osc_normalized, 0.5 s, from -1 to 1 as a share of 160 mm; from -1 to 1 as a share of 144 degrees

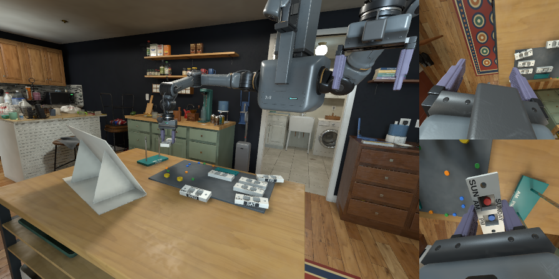R 466 -468 165, 0 0 -100, 61 -79 0, 50. L 542 374 470, 0 0 -100, 0 -100 0, 94. Base. Camera 1086 425 432, -72 -66 -23, -68 73 5

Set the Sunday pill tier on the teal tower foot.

[0.092, -0.674, 0.204, 0.001, -0.002, -0.159, 0.15, 0.000, 0.000, 0.000, 0.000, 0.000, 0.000, -1.00, 0.000, 0.000, 0.000]
